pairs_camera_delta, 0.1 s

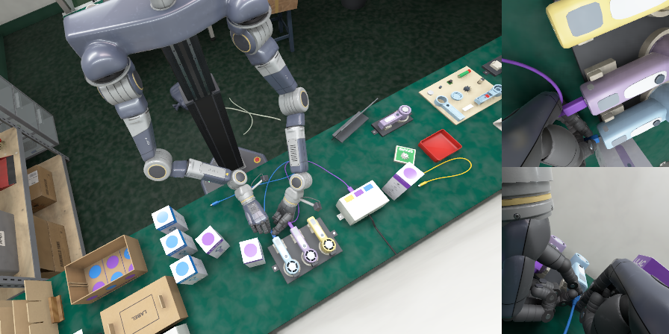R 69 252 1060, 36 79 49, 32 39 -87, 0, tips 21 44 80, 17 48 125, 7 44 74, -10 40 66, -22 39 60. L 97 262 1057, -64 76 -15, -26 -39 -88, 0, tips 15 -39 124, 16 -56 127, 5 -42 112, -10 -43 56, -22 -42 50. Base. Camera 1111, -12 -43 -90

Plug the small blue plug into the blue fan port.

R: position x=+2 y=+3 z=-1 rotation rx=+0.1 ry=+0.0 rz=+0.0 thumb thumb_x=+0 thumb_y=+0 thumb_z=+0 index index_x=+0 index_y=+1 index_z=+0 middle middle_x=+0 middle_y=+0 middle_z=+0 ring ring_x=+0 ring_y=-1 ring_z=+1 little little_x=+0 little_y=+0 little_z=+0 | L: position x=+1 y=+4 z=-5 rotation rx=-0.4 ry=+0.1 rz=-0.2 grip=+1 thumb thumb_x=+5 thumb_y=-16 thumb_z=-6 index index_x=+3 index_y=+16 index_z=-6 middle middle_x=+1 middle_y=-4 middle_z=+4 ring ring_x=+0 ring_y=+1 ring_z=+0 little little_x=+1 little_y=+1 little_z=+0 | base forward=+0 left=+0 turn_left=+0.0
